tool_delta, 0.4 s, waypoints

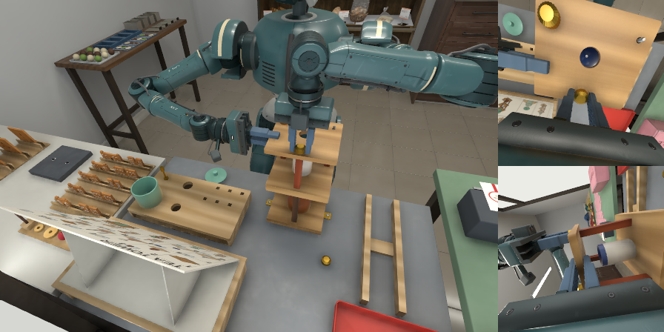R 36 401 512, 94 0 -33, 0 100 0, 12. L 91 381 452, 0 100 0, 94 0 -35, 25. Base. Camera 1418, -5 69 72, 100 7 0

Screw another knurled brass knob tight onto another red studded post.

R500500500500500500488 L500500498500500500510 B500500500
